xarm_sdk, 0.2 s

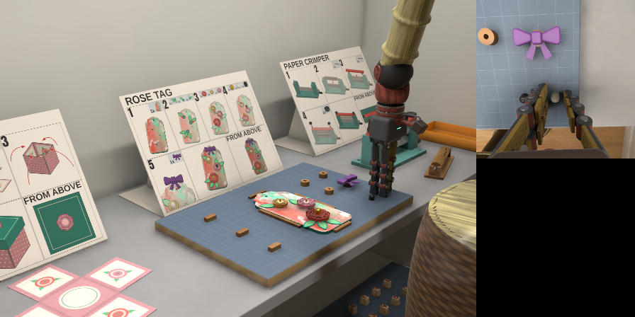R 466 -259 43, 0 1 -100, 5 -100 -1, 26. Camera -247 859 582, 70 -63 -34, -67 -74 -1
arm.set_servo_cartesian([465.9, -259.4, 42.6, -179.4, 0.0, 2.7])
arm.set_gripper_position(166)

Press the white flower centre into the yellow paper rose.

arm.set_servo_cartesian([465.8, -259.2, 42.2, -179.3, -0.1, 2.8])
arm.set_gripper_position(0)
